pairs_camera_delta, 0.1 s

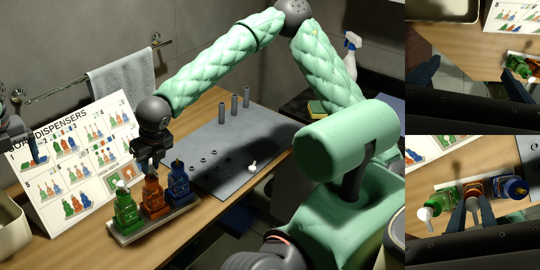R -147 90 1169, -13 68 72, 79 -37 49, 24. L -451 79 977, 1 81 59, 80 -36 49, 110. Camera 1776, -1 -81 -59

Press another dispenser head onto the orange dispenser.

R: position x=+0 y=+9 z=+7 rotation rx=-0.1 ry=+0.0 rz=+0.0 grip=-24 | L: position x=+0 y=+0 z=+0 rotation rx=+0.0 ry=-0.1 rz=+0.0
